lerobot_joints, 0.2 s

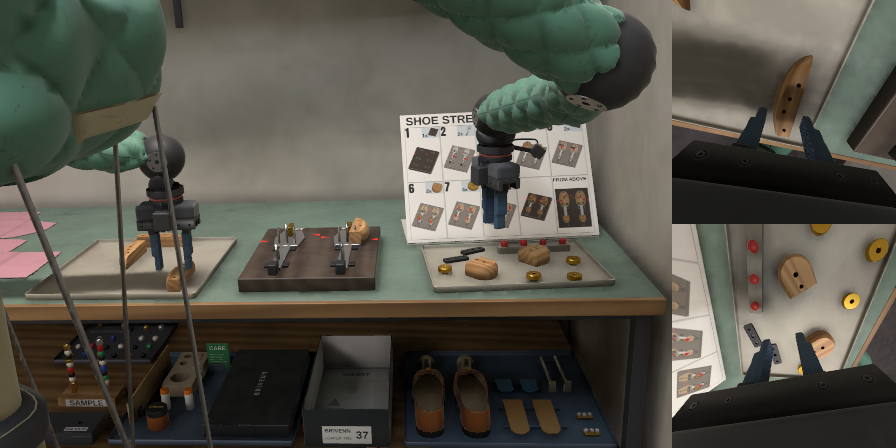R joints 50 42 -67 74 64 -77 79, 852 -375 92, 0 0 -100, -77 -64 0, 33. L joints 39 47 -78 111 49 -78 84, 564 190 51, -1 0 -100, 33 -94 0, 47. Torso joints 945. Base. Camera -509 -623 507, 88 38 -29, 38 -92 -5
{"right_j1.pos": 50.4, "right_j2.pos": 42.3, "right_j3.pos": -67.4, "right_j4.pos": 74.2, "right_j5.pos": 64.0, "right_j6.pos": -76.6, "right_j7.pos": 79.3, "right_grip.pos": 30, "left_j1.pos": 39.3, "left_j2.pos": 47.2, "left_j3.pos": -78.4, "left_j4.pos": 110.9, "left_j5.pos": 48.6, "left_j6.pos": -77.6, "left_j7.pos": 83.9, "left_grip.pos": 43, "t1.pos": 944.7, "forward.pos": 0.0, "left.pos": 0.0, "turn_left.pos": 0.0}

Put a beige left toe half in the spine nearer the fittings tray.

{"right_j1.pos": 50.4, "right_j2.pos": 42.3, "right_j3.pos": -67.4, "right_j4.pos": 74.2, "right_j5.pos": 64.0, "right_j6.pos": -76.6, "right_j7.pos": 79.3, "right_grip.pos": 30, "left_j1.pos": 38.5, "left_j2.pos": 46.6, "left_j3.pos": -78.8, "left_j4.pos": 109.3, "left_j5.pos": 47.6, "left_j6.pos": -76.2, "left_j7.pos": 83.5, "left_grip.pos": 43, "t1.pos": 945.5, "forward.pos": 0.0, "left.pos": 0.0, "turn_left.pos": 0.0}
